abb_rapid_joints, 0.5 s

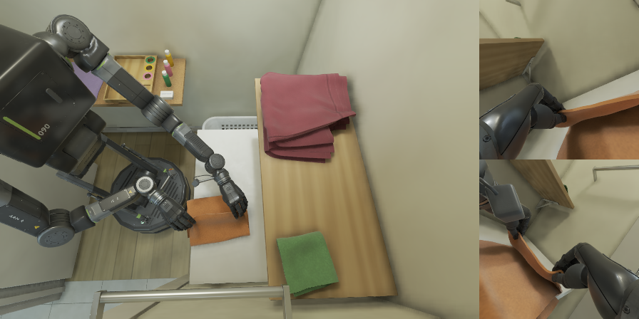R joints 18 14 -61 86 -59 -73 98, 494 -91 76, 66 -17 -73, 68 -27 68, 0, tips 15 39 126, 21 54 126, 4 50 126, -12 48 122, -28 49 109. L joints 36 2 -30 41 124 -20 -109, 649 5 76, 54 -41 -74, -58 45 -68, 0, tips 15 -39 126, 22 -52 126, 3 -51 126, -13 -47 122, -27 -49 109. Torso joints 384. Base. Camera 692 -132 987, -13 37 -92, 92 38 3
T_ROB_R: MoveAbsJ [17.7,14.1,-60.7,86.0,-59.1,-73.5,97.8], vmax, fine, tool0;
T_ROB_R: g_MoveTo 0.0;
T_ROB_R: Set_thumb [15.0,39.4,125.9];
T_ROB_R: Set_index [21.5,54.3,126.3];
T_ROB_R: Set_middle [3.7,49.7,126.2];
T_ROB_R: Set_ring [-12.0,47.5,122.0];
T_ROB_R: Set_little [-28.0,49.2,109.2];
T_ROB_L: MoveAbsJ [36.4,2.3,-29.8,41.3,124.2,-19.7,-109.2], vmax, fine, tool0;
T_ROB_L: g_MoveTo 0.0;
T_ROB_L: Set_thumb [15.1,-39.3,126.0];
T_ROB_L: Set_index [21.8,-51.7,126.1];
T_ROB_L: Set_middle [3.3,-50.7,126.1];
T_ROB_L: Set_ring [-12.7,-47.3,121.8];
T_ROB_L: Set_little [-27.3,-49.1,109.5];
Set_torso [384.1];
Set_base [0.0,0.0,0.0];

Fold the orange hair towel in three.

T_ROB_R: MoveAbsJ [16.6,9.3,-65.7,77.8,-68.0,-77.2,105.4], vmax, fine, tool0;
T_ROB_R: Set_thumb [16.3,59.0,119.1];
T_ROB_R: Set_index [20.2,43.2,122.1];
T_ROB_R: Set_middle [4.4,43.8,123.1];
T_ROB_R: Set_little [-27.9,49.7,109.2];
T_ROB_L: MoveAbsJ [32.0,1.7,-18.4,38.2,128.5,-31.9,-123.4], vmax, fine, tool0;
T_ROB_L: Set_thumb [16.6,-59.6,119.0];
T_ROB_L: Set_index [20.1,-40.2,121.9];
T_ROB_L: Set_middle [4.5,-45.6,123.6];
T_ROB_L: Set_ring [-12.7,-47.2,121.8];
T_ROB_L: Set_little [-28.0,-49.5,109.4];
Set_base [0.2,-0.1,0.0];
